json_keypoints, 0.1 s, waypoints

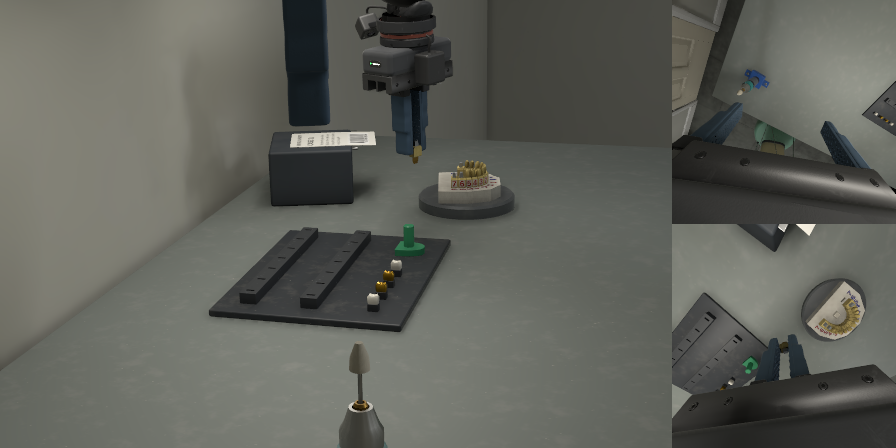R 666 -626 106, -3 -2 -100, -71 -70 3, 13. L 773 72 319, 0 0 -100, 0 -100 0, 110. Base. Camera 762 698 437, 0 -95 -31, -100 1 -4
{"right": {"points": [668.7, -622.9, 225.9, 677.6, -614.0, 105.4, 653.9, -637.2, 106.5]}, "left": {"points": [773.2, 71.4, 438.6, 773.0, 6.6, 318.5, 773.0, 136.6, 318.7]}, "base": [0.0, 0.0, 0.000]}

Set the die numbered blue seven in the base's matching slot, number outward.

{"right": {"points": [656.4, -644.3, 225.8, 659.1, -640.4, 105.4, 647.1, -656.4, 106.3]}, "left": {"points": [773.5, 71.9, 438.4, 773.4, 7.0, 318.4, 773.4, 137.0, 318.5]}, "base": [0.3, -0.1, 0.000]}
